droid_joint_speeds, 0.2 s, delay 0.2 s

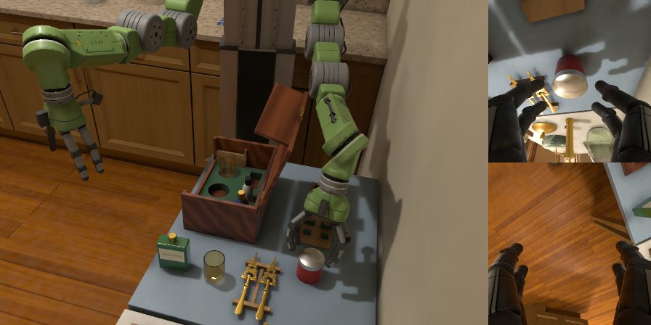R joints 18 45 48 14 128 137 60, 641 -380 1001, 0 0 -100, 64 77 0, 126, tips 18 -74 147, 18 74 147, -18 74 147, -18 -74 147. L joints 2 36 29 33 38 -94 -89, 740 174 864, 34 -15 -93, 42 91 0, 71, tips 18 43 147, 18 -43 147, -18 -43 147, -18 43 147. Torso joints 683. Base. Camera 1360 42 1570, -79 -4 -61, -8 100 3

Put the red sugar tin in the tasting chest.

[0.00, -0.01, 0.01, 0.00, 0.00, 0.00, 0.00, 0.00, 0.000, 0.000, 0.000, 0.000, 0.000, 0.000, 0.000, 0.000, 0.000, 0.000, 0.000, 0.000, 0.00, 0.01, -0.11, -0.02, -0.06, 0.16, -0.09, 0.66, 0.000, -0.025, -0.005, 0.000, 0.042, -0.007, 0.000, 0.041, -0.007, 0.000, -0.039, -0.007, 0.000, 0.000, 0.000, 0.00]
